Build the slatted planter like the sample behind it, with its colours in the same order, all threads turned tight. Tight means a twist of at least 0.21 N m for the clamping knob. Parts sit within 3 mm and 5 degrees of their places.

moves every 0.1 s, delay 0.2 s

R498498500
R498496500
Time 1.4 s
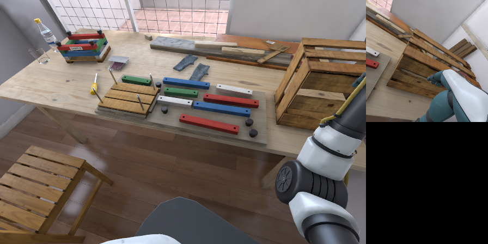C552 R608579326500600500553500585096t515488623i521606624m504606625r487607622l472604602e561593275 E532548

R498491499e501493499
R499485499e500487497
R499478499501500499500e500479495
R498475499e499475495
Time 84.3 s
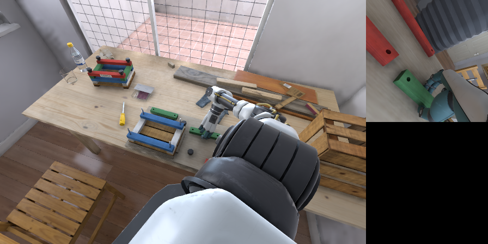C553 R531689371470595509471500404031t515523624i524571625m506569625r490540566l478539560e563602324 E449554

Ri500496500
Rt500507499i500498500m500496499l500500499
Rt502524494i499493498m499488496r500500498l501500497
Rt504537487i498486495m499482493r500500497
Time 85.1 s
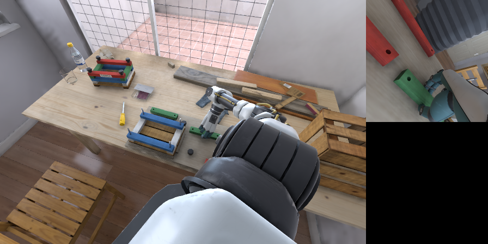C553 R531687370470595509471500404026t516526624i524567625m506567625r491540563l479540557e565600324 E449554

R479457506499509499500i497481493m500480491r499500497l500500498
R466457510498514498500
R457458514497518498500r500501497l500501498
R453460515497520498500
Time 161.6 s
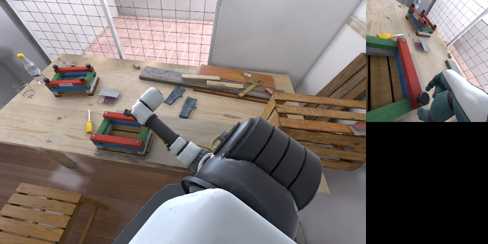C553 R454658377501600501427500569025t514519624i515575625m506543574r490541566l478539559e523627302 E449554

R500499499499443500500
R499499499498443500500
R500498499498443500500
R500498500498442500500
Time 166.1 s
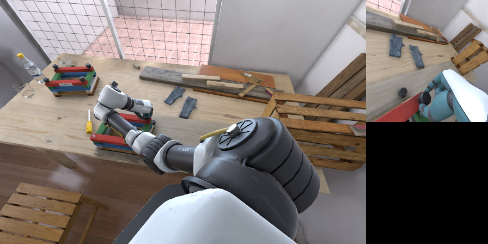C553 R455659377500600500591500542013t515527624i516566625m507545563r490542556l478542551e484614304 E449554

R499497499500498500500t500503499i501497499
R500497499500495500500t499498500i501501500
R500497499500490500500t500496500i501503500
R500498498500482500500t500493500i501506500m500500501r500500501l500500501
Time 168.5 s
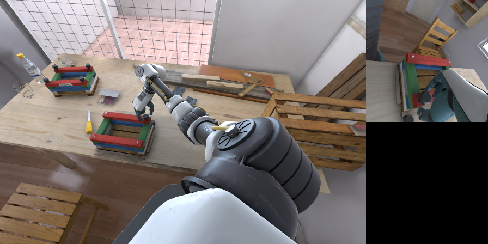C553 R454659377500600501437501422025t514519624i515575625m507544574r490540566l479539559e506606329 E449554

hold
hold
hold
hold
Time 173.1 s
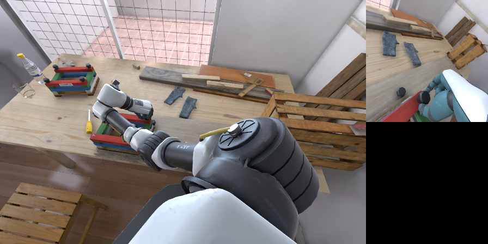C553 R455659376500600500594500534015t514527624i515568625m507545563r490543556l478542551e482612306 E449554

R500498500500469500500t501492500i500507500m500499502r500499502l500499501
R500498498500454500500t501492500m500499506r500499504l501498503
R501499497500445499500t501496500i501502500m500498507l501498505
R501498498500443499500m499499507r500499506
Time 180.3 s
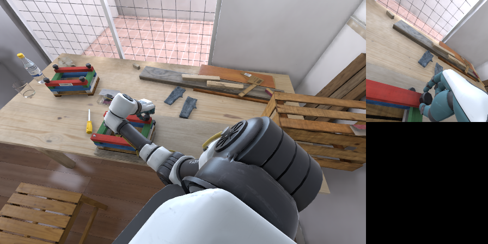C553 R454658376499600500545500589016t513527624i519571626m506545563r490543556l478542551e496624294 E449554

R500477502500489500500i497505499m500500506r500498507l501498506
R501481504500482500500i498498500m500500506l500500503
R501485505500476500500m500500505r500501503l500500503
R502487506500472500500r500500502l500500502
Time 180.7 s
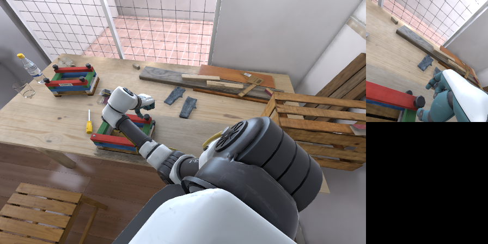C553 R454649378499600500532500595029t514517624i515579625m506544570r490541563l478540556e497624296 E449554

R502488506500471500500m500500502r500500502
R503491506500471500500t501501501
R502493505501472500500r500499501l501500501
R502495506501472500500
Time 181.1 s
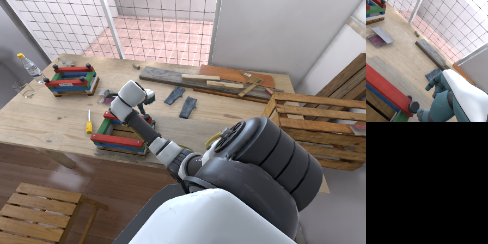C553 R455646380499600500494500600028t515517624i515576626m506544574r490541565l478540558e506626299 E449554

R501497506500472500500l501499501
R502502507500471500500
R502509506500471500500
R502517506500472500500
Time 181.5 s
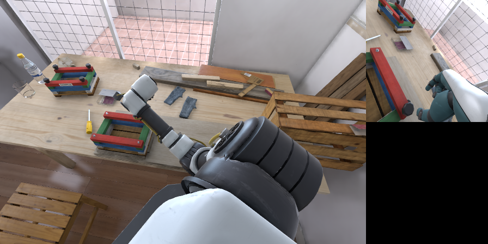C553 R456645383500600500457500590027t515518625i515576626m506544574r490540566l479539559e516625305 E449554

R502525506500472500500
R502535506500472500500
R502543506500472500500
R502547506500473500500
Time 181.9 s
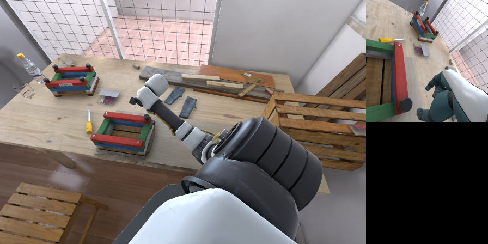C553 R456655386500600500426500567027t515518625i515576626m506544574r490540566l479539559e525623311 E449554

R502547506500476500500
R501538503500485501500
R500526500501493501500
R499512498
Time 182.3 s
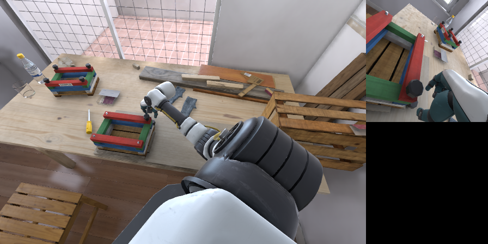C553 R457673389500600500409500541027t515518625i515576626m506544574r490540566l479539559e525621315 E449554

R500503498
R500499499500500500500
hold
hold
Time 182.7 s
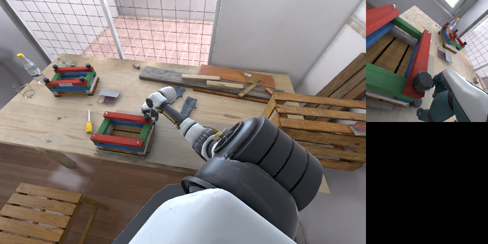C553 R457677389500600500408500539027t515518625i515576626m506544574r490540566l479539559e524621314 E449554

R500505499500499499500t500504499i500496499
R499513499500498499500t501509499i501491499m500500498r500501498l500500499
R499519499t500504500i500496500m500499500r500501500l500501500
R499519499500499500500t500508499i500492499m500500498r500500498l500500498
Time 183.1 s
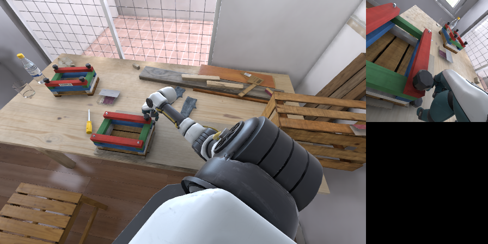C553 R457679389501600500407501538021t515521624i515572625m506544574r490540565l479539559e522621315 E449554

R500516499t499496500i499503500m500500501r500500501l500500501
R500512499
R500506499m500500502
hold
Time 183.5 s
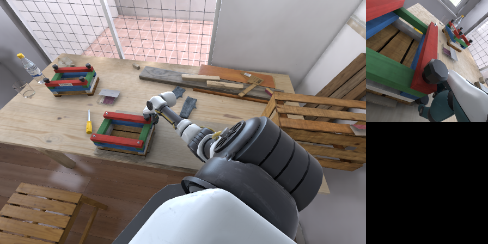C553 R457687389501600500407501537020t515522624i515571625m506543573r490540565l479539559e519621315 E449554

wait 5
R501498499
hold
hold
hold
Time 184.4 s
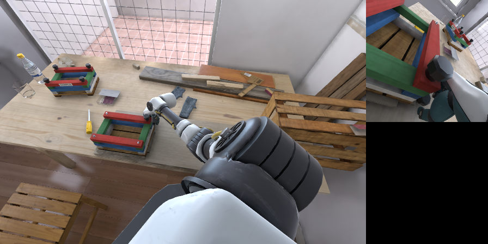C553 R457687389501600500407501537023t515520624i515573625m506543574r490541566l479539560e519621315 E449554

Rt500505500i500495500
Ri500491500
Ri500496500
Rt500504500i500496500
Rt501505499i501495499
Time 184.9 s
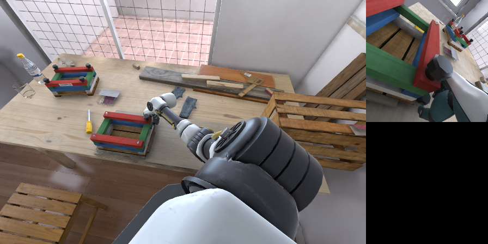C553 R457687389501600500407501537016t515524624i515567625m506543574r490541566l479539560e519621315 E449554

Rt502519495i503480494m500500497r500500498l500500498
Rt503532488i505468486r500500497
Rt504534487i506467485m500500497l501500497
R500497499m500500497r500500497
R500489499t504532488i503469486m500500497r500500497l501501497
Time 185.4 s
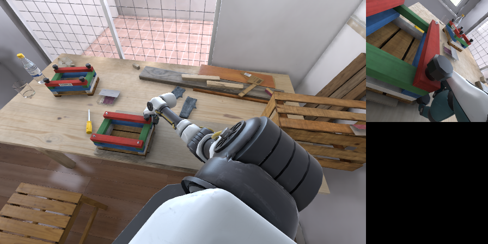C553 R457687389501600500407501537012t514527624i517565625m506543571r490541563l479539558e519621315 E449554

R500478499t504529489i504472488m500500497r500500497
R500465499t504525491i504475490m500500497r500500497l500500498
R500455499t504522493i500478492m500500497r500501497l500500498
R500447499m500500497l500500498
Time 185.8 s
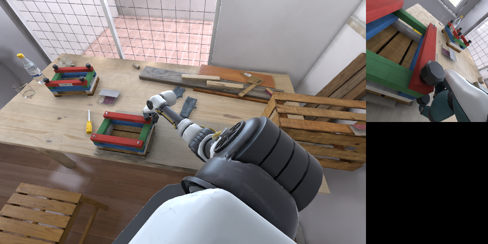C553 R457680389500600500407500537012t513527624i521565625m507544567r490540560l479540554e522621315 E449554

R499443499t506521493i500479492m500500497r500501498l500501498
R499443499t504519494i503480493m500501498r499501498
R499447498t502517495i503482494m500501498l500501499
R500458499i503483495m500501499r499501499l500501499
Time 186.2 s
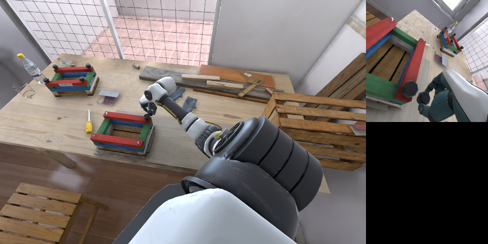C553 R457660389501600500407500537013t517527624i515565625m507544564r490542557l479541552e527619318 E449554

R500470499t500517495r500501499
R500484499i503482494
Rt500519495i503480494
hold
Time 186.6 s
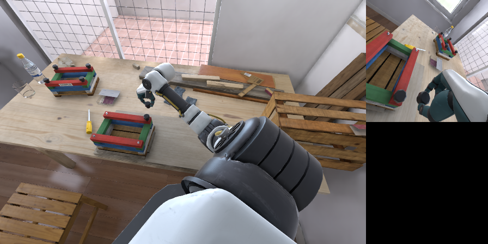C553 R457647389500600500407500537013t517527624i515566625m507545563r490543556l478542551e529616321 E449554

Rt501520494i503479493
Ri503480493
Rt501518495i503482494 B502501502
Rt501517495i503483494 B509505506
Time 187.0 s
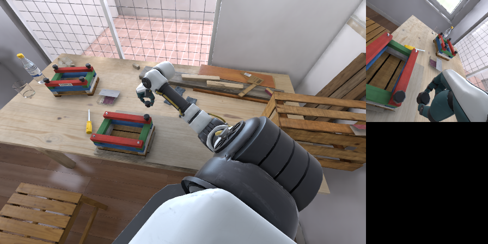C553 R457647389501600500407501537013t516526624i515565625m507545563r490543556l478542551e529616321 E449554

Ri503484495 B519510513
Rt500516496 B529514519
Rt500518495i502483494 B536518524
Rt501518495i502482494 B541522528
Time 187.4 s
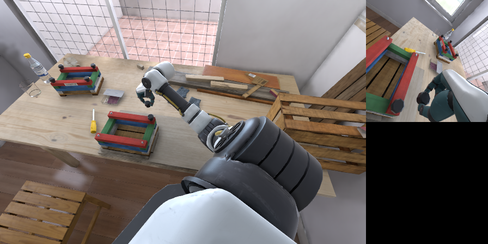C553 R455647389500600500407500537014t516526624i516565625m507545563r490543556l478542551e525616322 E449554

B543523530
B542522529
B539520526
B533517522
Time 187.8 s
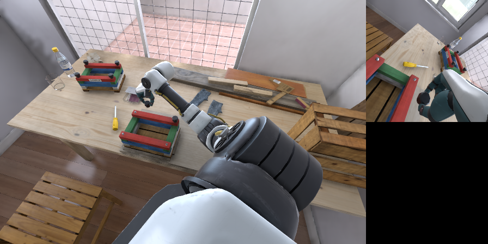C553 R457647388501600500407501537014t515526624i515565625m507545563r490543556l478542551e529616321 E449554

B525513517
B516508511
hold
hold
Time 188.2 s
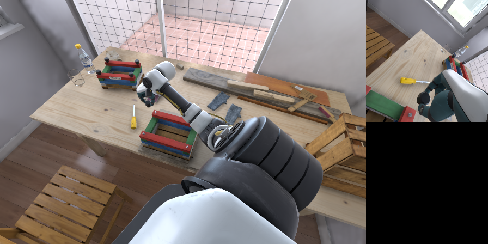C553 R458647389501600500407501537014t515526624i515565625m507545563r490543556l478542551e532616321 E449554

R502497498500499500500 B500500500
R501498498500495500500
R498499499500490500500
R501500499500483500500
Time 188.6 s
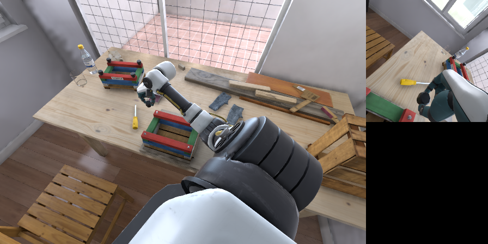C553 R457647389501600500406501535014t515526624i515565625m507545563r490543556l478542551e528616322 E449554

R506498498500477500500
R509498498500473500500
R510498497500471501500
R509498497500471501500
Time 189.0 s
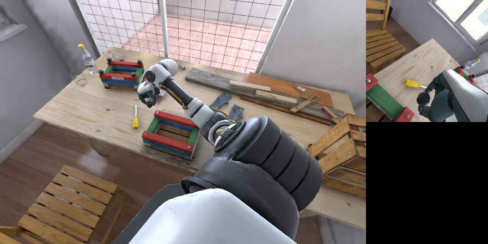C553 R459647388501600500400501507014t515526624i515565625m507545563r490543556l478542551e531612326 E449554

R508498497500471500500
R507497497500471500500
R508498497500471500500
R508498497500472500500
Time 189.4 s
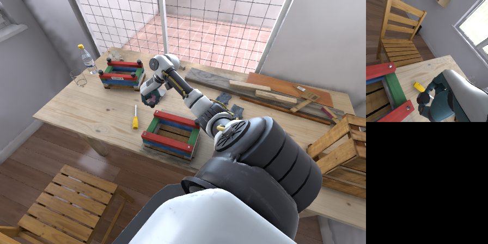C553 R462647388500600500405500468014t515526624i515565625m507545563r490543556l478542551e526607331 E449554

R508498497500472500500
R508498497500473500500t500518495
R507498497500476500500
R505500498500483500500
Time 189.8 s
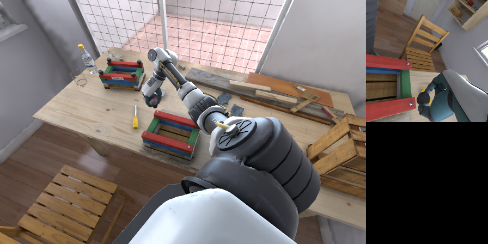C553 R466647387499600500424500435014t515526624i515565625m507545563r490543556l478542551e518602335 E449554

R503502498500490500500
R502502498500495499500
hold
hold
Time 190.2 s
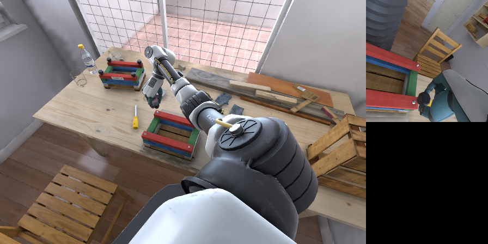C553 R467648387499600500437499423014t514526624i515565625m507545563r490543556l478542551e513600336 E449554

hold
R499506498
R498514498
R498519497
R499517498
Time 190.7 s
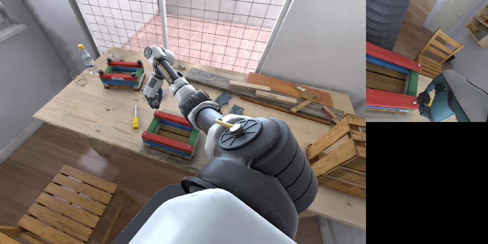C553 R467650387500600500437500422014t514526624i515565625m507545563r490543556l478542551e511600336 E449554

R500514498
R500509499501502500500
R501504499501512500500
R501500499501524500500
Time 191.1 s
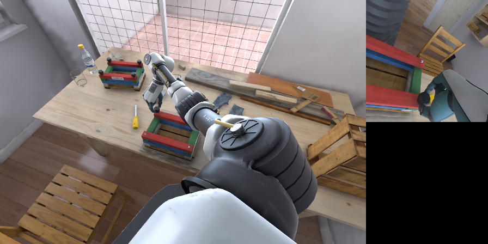C553 R467657387500600499437500423014t514526624i515565625m507545563r490543556l478542551e509599336 E449554

R502500499501538500500
R501500500500548501500
R501500499500552501500
R501500499500552501500
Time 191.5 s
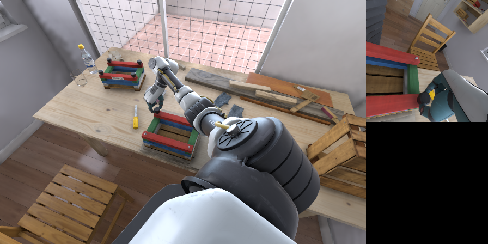C553 R467658387501600501413501451013t514526624i515565625m507545563r490543556l478542551e525608331 E449554

R501500499500552501500
R501500499500552501500t503517495
R501499498500552500500
R501499498500552500500
